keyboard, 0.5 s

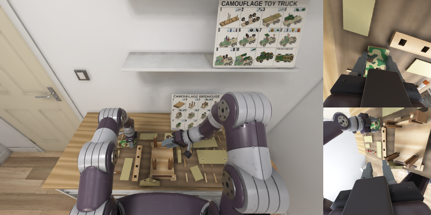R 26 606 351, -75 66 9, 67 74 10, 30. L -220 831 498, -5 100 0, 9 1 -100, 54. Base. Camera 863, 0 69 73, 100 0 0

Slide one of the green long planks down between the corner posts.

L> d61 r70 s31 q25 l14 x10
